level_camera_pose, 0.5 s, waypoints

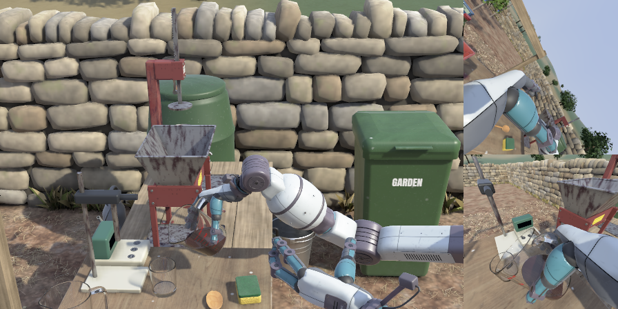R -117 857 1434, -36 87 -34, -62 5 78, 103, tips 21 -8 153, 30 116 155, 5 116 155. L 143 583 905, -4 -13 99, 100 1 4, 119, tips 21 13 152, 30 -130 154, 6 -130 154. Camera 1012, -1 39 92, 100 3 0
R471714609464587466438505578103t500500500i500500500m500500500 L536646476496487599600501504119t500500500i500500500m500500500

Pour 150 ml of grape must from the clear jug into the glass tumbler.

R467719607476594475439506579088t502534504i500471500m500483499
